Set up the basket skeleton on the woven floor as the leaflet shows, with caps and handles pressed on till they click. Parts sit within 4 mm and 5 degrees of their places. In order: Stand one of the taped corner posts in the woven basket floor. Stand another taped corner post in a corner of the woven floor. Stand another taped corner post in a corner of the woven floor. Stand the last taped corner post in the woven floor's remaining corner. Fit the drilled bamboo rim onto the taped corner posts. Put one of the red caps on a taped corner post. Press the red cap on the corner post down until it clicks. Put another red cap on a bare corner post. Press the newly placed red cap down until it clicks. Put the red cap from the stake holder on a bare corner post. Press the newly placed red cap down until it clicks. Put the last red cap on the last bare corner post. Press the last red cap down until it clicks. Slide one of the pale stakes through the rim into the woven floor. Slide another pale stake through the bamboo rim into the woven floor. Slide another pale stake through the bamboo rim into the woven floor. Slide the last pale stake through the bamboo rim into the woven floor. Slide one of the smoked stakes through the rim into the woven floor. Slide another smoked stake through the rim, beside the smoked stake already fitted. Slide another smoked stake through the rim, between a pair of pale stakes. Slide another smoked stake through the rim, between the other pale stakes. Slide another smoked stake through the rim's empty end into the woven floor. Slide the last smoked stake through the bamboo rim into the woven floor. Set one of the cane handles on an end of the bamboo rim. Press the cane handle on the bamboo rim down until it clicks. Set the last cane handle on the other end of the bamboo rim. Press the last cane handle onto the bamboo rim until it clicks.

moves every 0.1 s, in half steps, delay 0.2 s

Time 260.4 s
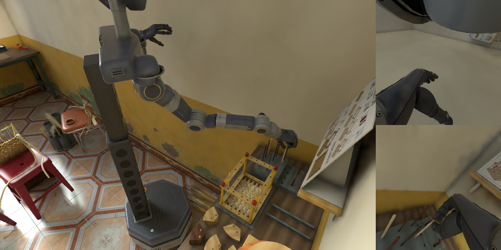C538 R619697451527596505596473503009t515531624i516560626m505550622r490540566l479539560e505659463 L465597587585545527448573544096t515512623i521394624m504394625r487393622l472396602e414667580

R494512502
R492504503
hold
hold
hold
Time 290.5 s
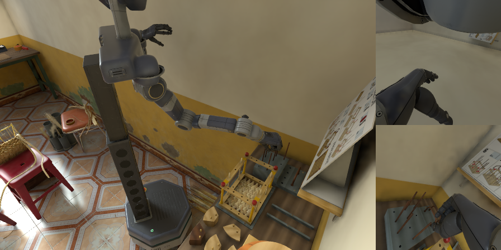C538 R596691442528596506596472504005t514530625i516558625m505543609r490540566l479539559e491664472 L465597587585545526448573544096t515512623i521394624m504394625r487393622l472396602e414667580

R499500498m500502504
Rm500502504
Rm500502504
Rm500503504
Rm500503504
Rm499503504
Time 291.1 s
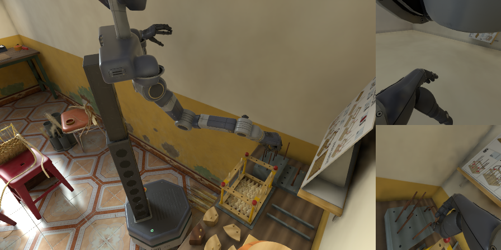C538 R597691442528596506596472504007t514530625i516558625m505546617r490540566l479539559e491664472 L465597587585545526448573544096t515512623i521394624m504394625r487393622l472396602e414667580

Rm499503504
Rm500503503
R496500498m500502502
hold
hold
hold
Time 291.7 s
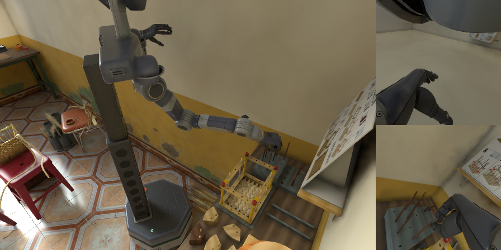C538 R596691442528596506596472504009t514530625i516558625m504550621r490540566l479539559e491664472 L465597587585545527448573544096t515512623i521394624m504394625r487393622l472396602e414667580

R503518498
R507534500498502501500
R504536500
R500530500
R493520500
